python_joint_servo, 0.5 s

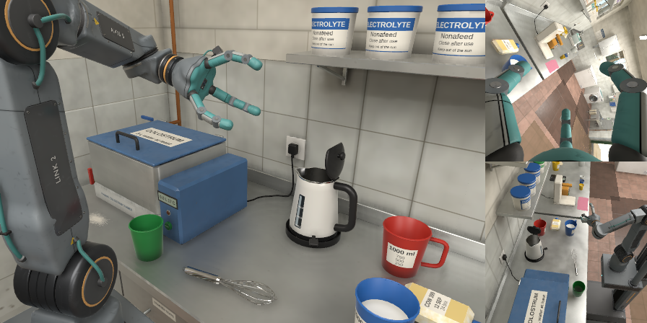R joints -24 -8 117 -111 117 132, 377 -116 523, 21 -94 -26, -81 -32 49, 117, tips 0 -68 147, 57 32 148, -57 32 148. Torso joints 580. Camera -118 -526 659, 71 60 -37, 64 -77 0
arm.servo_j([-0.425, -0.139, 2.049, -1.939, 2.049, 2.302])
arm.gripper.move(0.117)
arm.move_thumb(0.000, -0.068, 0.147)
arm.move_index(0.057, 0.032, 0.148)
arm.move_middle(-0.057, 0.032, 0.148)
torso.move(0.580)

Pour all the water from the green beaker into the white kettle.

arm.servo_j([-0.613, -0.173, 2.174, -1.828, 1.892, 2.156])
arm.gripper.move(0.127)
arm.move_thumb(0.000, -0.071, 0.146)
arm.move_index(0.062, 0.035, 0.146)
arm.move_middle(-0.062, 0.035, 0.146)
